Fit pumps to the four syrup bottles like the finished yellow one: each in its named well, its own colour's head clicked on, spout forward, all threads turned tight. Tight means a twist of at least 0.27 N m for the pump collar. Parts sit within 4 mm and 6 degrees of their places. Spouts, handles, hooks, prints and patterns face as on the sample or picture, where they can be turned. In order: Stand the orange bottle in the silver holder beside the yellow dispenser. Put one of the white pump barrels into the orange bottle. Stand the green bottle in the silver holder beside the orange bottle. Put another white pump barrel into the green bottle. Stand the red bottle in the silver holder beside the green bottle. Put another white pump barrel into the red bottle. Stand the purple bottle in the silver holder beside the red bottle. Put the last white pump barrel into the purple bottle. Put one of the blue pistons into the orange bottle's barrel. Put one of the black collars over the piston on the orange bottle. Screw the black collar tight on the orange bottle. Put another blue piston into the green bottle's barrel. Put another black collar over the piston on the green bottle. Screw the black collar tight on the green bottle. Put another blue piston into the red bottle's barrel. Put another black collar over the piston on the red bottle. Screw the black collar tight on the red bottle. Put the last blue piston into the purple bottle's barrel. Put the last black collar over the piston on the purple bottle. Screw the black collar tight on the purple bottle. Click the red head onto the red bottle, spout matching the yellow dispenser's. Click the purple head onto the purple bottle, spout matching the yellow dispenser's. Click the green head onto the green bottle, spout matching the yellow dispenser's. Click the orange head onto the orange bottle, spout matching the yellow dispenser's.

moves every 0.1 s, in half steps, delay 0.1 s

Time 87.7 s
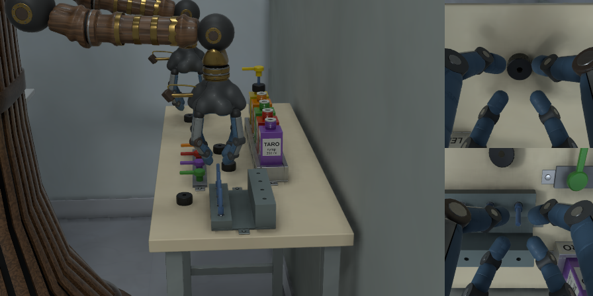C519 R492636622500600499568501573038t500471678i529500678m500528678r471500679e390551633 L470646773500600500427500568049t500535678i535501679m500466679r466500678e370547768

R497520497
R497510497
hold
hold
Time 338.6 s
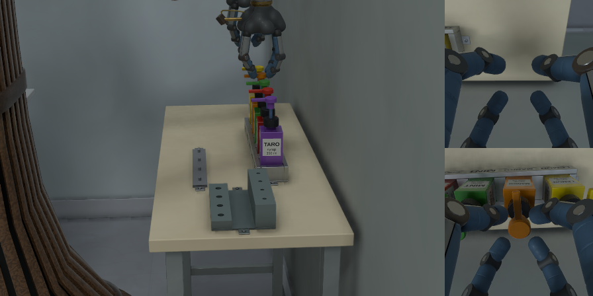C519 R523607716500600500571500570046t500467679i533500678m501533678r468500678e440533651 L516600788499600500427500569049t500535678i535500678m500465678r465501678e418545756

R456460496499498501500
R431472495
R411482494499498501500
R400486494500496500500
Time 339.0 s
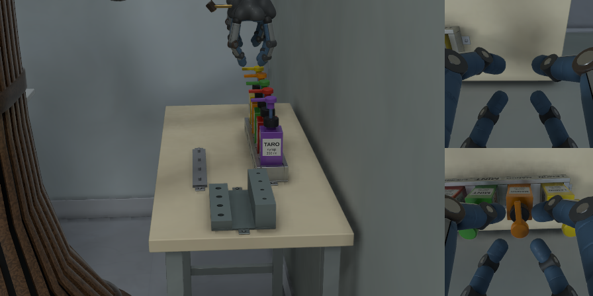C519 R514598716500600500571500571050t500465678i535500679m500535679r465500679e434537648 L516600788499600500427500569049t500535678i535500678m500465678r465501678e418545756

R398490492
R407494492500498503500
R424504496
R442514496499498501500
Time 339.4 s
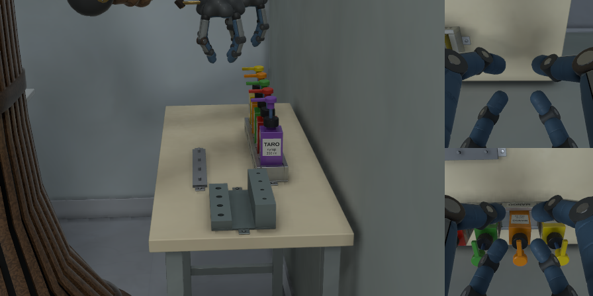C519 R493596715501600500569499572050t500465678i535500679m500535679r465500679e420544642 L516600788499600500427500568049t500535678i535500678m500465678r465501678e418545756

R469520496499498501500
R489520497
R496512498
hold
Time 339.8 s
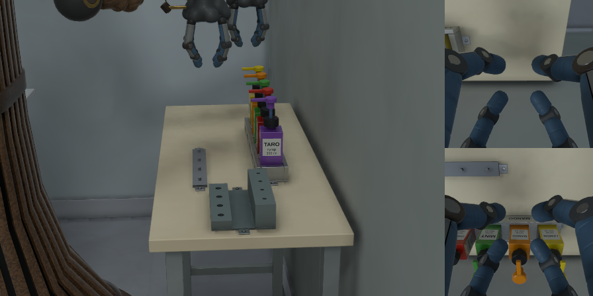C519 R486600715500600500568500573050t500465678i535500679m500535679r465500679e415546640 L516600788499600500427500569049t500535678i535500678m500465678r465501678e418544756

hold
hold
hold
hold
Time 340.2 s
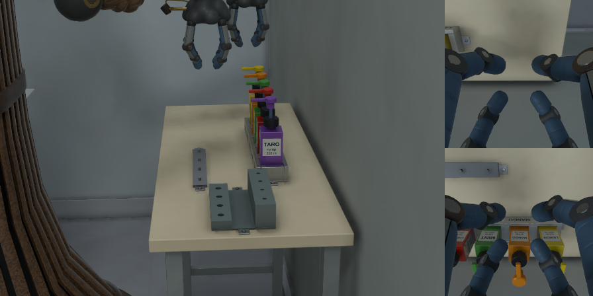C519 R486600715500600500568501573050t500465678i535500679m500535679r465500679e415546640 L516600788499600500427500569049t500535678i535500678m500465678r465501678e418545756

hold
hold
hold
hold
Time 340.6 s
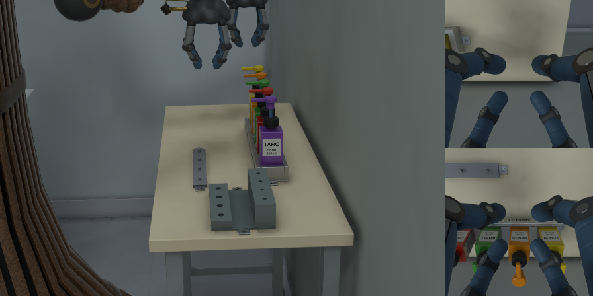C519 R486600715500600500568501573050t500465678i535500679m500535679r465500679e415546640 L516600788499600500427500568049t500535678i535500678m500465678r465501678e418544756

hold
hold
hold
hold
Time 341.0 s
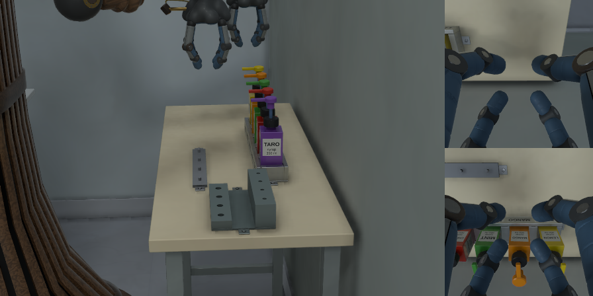C519 R486600715500600500568501573050t500465678i535500679m500535679r465500679e415546640 L516600788499600500427500569049t500535678i535500678m500465678r465501678e418544756

done
